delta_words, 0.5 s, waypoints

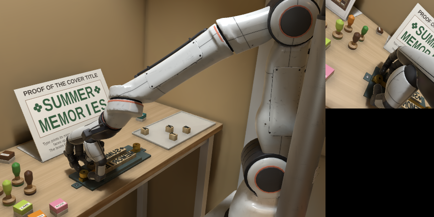R -196 553 835, -1 100 -1, -79 0 61, 19, tips 24 38 154, 24 94 156, 9 62 104, -14 57 90, -31 57 82. Base. Camera 571, 2 37 93, 100 -5 0

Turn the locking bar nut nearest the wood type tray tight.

R right 1 up 56 close 1t500499500i500500500m500500500r500500503l500499503 B500500500
